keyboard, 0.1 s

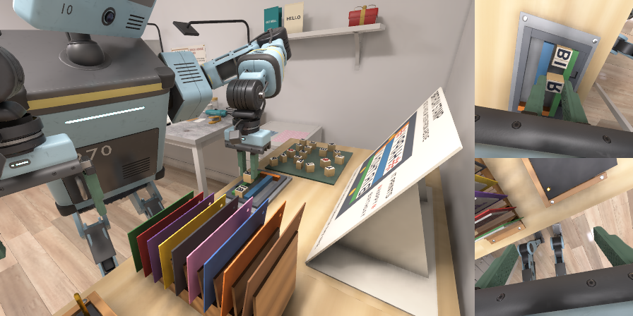R -278 205 259, -1 100 0, -74 0 -67, 110. L 11 295 552, -1 100 1, -84 -2 54, 23. Base. Camera 366, -3 41 91, 100 7 0

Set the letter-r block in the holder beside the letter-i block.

L> x6
